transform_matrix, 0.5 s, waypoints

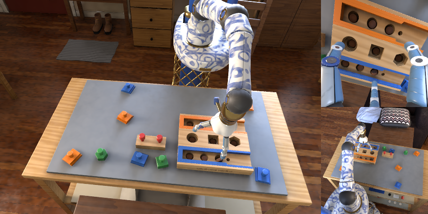R 638 64 101, -18 -7 -98, 21 97 -10, 142, tips 0 -82 147, 71 41 146, -71 41 147. Base. Camera 1153 -103 843, -65 -6 -76, -10 100 1
matrix: -0.962 0.206 -0.177 0.638 0.220 0.973 -0.066 0.064 0.159 -0.102 -0.982 0.101; gripper: 0.142; thumb: 0.000 -0.082 0.147; index: 0.071 0.041 0.146; middle: -0.071 0.041 0.147
base: 0.000 0.000 0.000

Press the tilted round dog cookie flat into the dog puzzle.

matrix: -0.962 0.206 -0.180 0.636 0.221 0.973 -0.066 0.063 0.162 -0.103 -0.981 0.087; thumb: 0.000 -0.083 0.146; middle: -0.071 0.041 0.146
